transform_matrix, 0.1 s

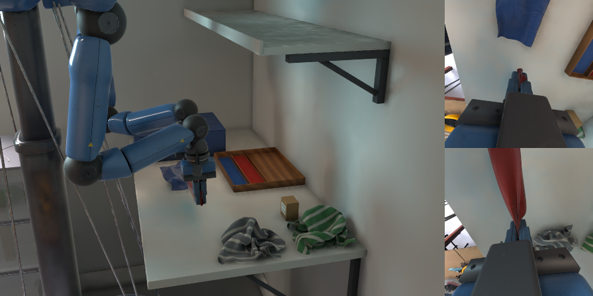R 316 -170 84, 4 0 -100, 100 -8 4, 8. L 331 11 85, 3 0 -100, 100 -8 3, 7. Base. Camera 14 -1373 709, 28 89 -35, 95 -30 -1
right matrix: 0.076 0.996 0.036 0.316 0.997 -0.076 -0.002 -0.170 0.001 0.036 -0.999 0.084; gripper: 0.008
left matrix: 0.078 0.997 0.030 0.331 0.997 -0.078 0.002 0.011 0.005 0.030 -1.000 0.085; gripper: 0.007
base: 0.000 0.000 0.000

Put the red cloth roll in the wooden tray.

right matrix: 0.076 0.996 0.041 0.325 0.997 -0.076 -0.001 -0.162 0.003 0.041 -0.999 0.088; gripper: 0.004
left matrix: 0.077 0.996 0.041 0.339 0.997 -0.077 -0.004 0.020 -0.001 0.041 -0.999 0.089; gripper: 0.005
